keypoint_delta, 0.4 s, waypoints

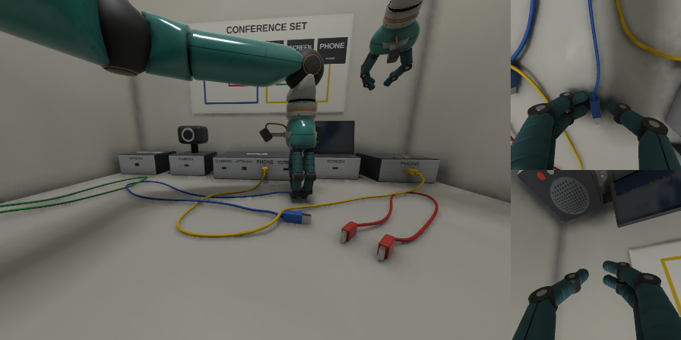R 357 -146 530, 33 62 71, -91 -1 42, 20, tips 0 -19 146, 12 18 147, -12 18 147. L 91 118 358, 0 100 1, -1 -1 100, 25, tips 0 22 145, 12 -20 146, -12 -20 146. Base. Head 16 12. Camera 984, 0 21 98, 100 0 0

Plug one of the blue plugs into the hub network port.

R501500501t500499499i500500500m500501500 L506482466488489527492497577t500481494i500514496m500514496 B500500500
